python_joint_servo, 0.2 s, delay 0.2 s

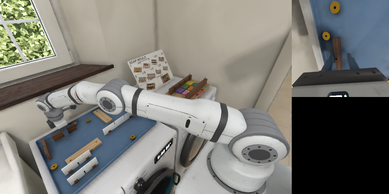R joints -25 75 34 -6 60 116, 794 326 894, 22 1 -98, -98 -3 -22, 44. Torso joints 559. Base. Camera 78 351 1424, 61 -57 -54, -71 -70 -7
arm.servo_j([-0.442, 1.311, 0.589, -0.101, 1.042, 2.022])
arm.gripper.move(0.044)
torso.move(0.559)
base.move(0.000, 0.000, 0.000)

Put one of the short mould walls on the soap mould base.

arm.servo_j([-0.442, 1.313, 0.584, -0.101, 1.045, 2.021])
arm.gripper.move(0.004)
